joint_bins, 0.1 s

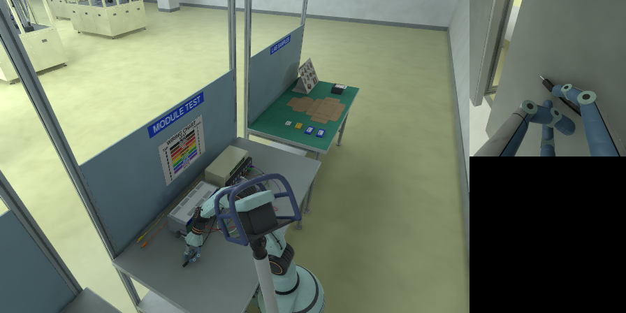R joints 0 14 119 -125 -47 -127, 405 148 37, 5 60 -80, -9 -79 -60, 27, tips 0 29 102, 16 9 147, -15 9 146. Torso joints 130. Base. Camera -235 744 1350, 40 -69 -61, -87 -49 -1

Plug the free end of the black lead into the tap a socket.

126 128 132 136 135 125 47 128 128 128 128 128 128 128 128 128 128 128 128 128
